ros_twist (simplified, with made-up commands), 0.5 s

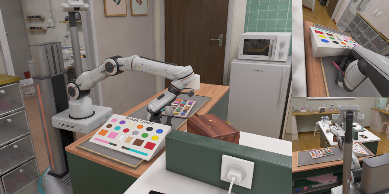R 690 -163 4, 0 0 -100, -78 -62 0, 0, tips 24 51 154, 26 80 155, 9 62 102, -14 57 91, -30 55 82. Base. Camera 1099 -1121 535, -42 85 -33, 90 43 -4

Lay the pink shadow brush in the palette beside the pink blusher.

twist: {linear: {x: 0.000, y: 0.007, z: 0.030}, angular: {x: 0.00, y: 0.00, z: 0.03}}
gripper: {position: 0.000}
thumb: {thumb_x: 0.000, thumb_y: 0.000, thumb_z: 0.000}
index: {index_x: 0.000, index_y: 0.000, index_z: 0.000}
middle: {middle_x: 0.000, middle_y: 0.000, middle_z: -0.012}
ring: {ring_x: 0.000, ring_y: 0.002, ring_z: -0.012}
little: {little_x: 0.000, little_y: 0.003, little_z: -0.010}
cmd_vel: {linear: {x: 0.000, y: 0.000}, angular: {z: 0.000}}
